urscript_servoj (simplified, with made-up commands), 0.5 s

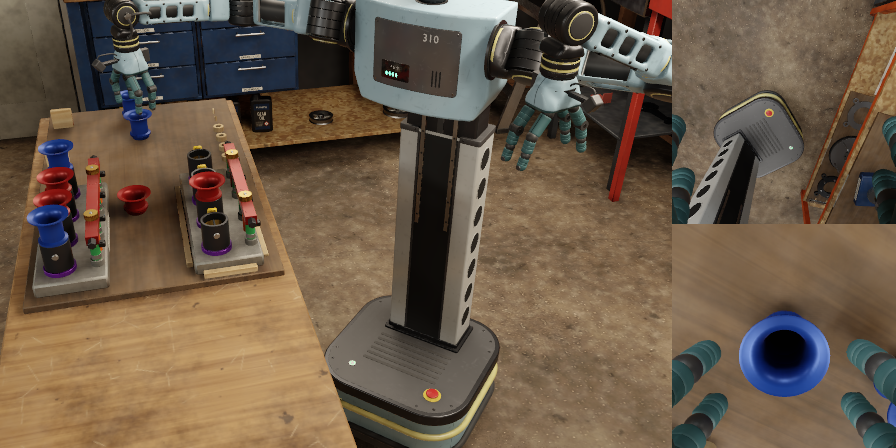R joints 109 108 -102 80 -97 96 -102, 276 -669 962, 0 0 -100, -26 -97 0, 73, tips 19 -45 131, 19 45 131, -19 45 131, -19 -45 131. L joints 126 82 -95 117 -71 114 9, 355 352 1133, 0 0 -100, 87 -50 0, 112, tips 19 66 131, 19 -66 131, -19 -66 131, -19 66 131. Torso joints 694. Base. Camera 1500 612 1702, -73 -42 -54, -50 86 1
right: servoj([1.9094, 1.8798, -1.7797, 1.3984, -1.6890, 1.6672, -1.7847])
right: rq_move(87)
right: set_thumb([0.019, -0.045, 0.131])
right: set_index([0.019, 0.045, 0.131])
right: set_middle([-0.019, 0.045, 0.131])
right: set_ring([-0.019, -0.045, 0.131])
left: servoj([2.2015, 1.4347, -1.6632, 2.0449, -1.2312, 1.9948, 0.1591])
left: rq_move(0)
left: set_thumb([0.019, 0.066, 0.131])
left: set_index([0.019, -0.066, 0.131])
left: set_middle([-0.019, -0.066, 0.131])
left: set_ring([-0.019, 0.066, 0.131])
set_torso([0.694])
set_base([0.000, 0.000, 0.0000])

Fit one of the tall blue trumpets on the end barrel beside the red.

right: servoj([1.8859, 1.8832, -1.9102, 1.3893, -1.6557, 1.5172, -1.7837])
right: rq_move(105)
right: set_thumb([0.019, -0.038, 0.131])
right: set_index([0.019, 0.038, 0.131])
right: set_middle([-0.019, 0.038, 0.131])
right: set_ring([-0.019, -0.038, 0.131])
set_base([0.000, 0.000, -0.0001])
